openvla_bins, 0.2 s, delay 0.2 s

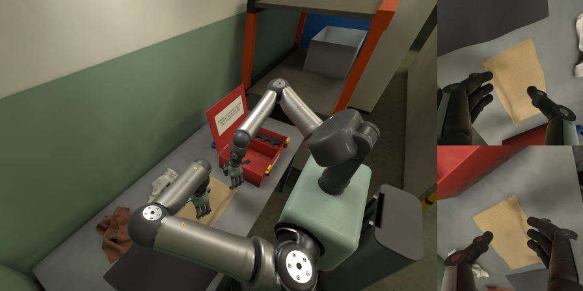R 62 179 1075, -10 66 75, 52 67 -53, 60, tips 0 -39 145, 23 38 147, 0 38 146, -23 38 146. L -96 287 960, -10 66 74, -51 -68 54, 59, tips 0 39 145, 23 -38 146, 0 -37 146, -23 -38 146. Base. Camera 1016, -1 -73 -69

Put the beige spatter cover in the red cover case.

124 136 124 123 149 143 121 128 128 128 128 128 128 128 128 128 128 128 128 121 120 140 124 149 142 121 128 128 128 128 128 128 128 128 128 128 128 128 128 128 128
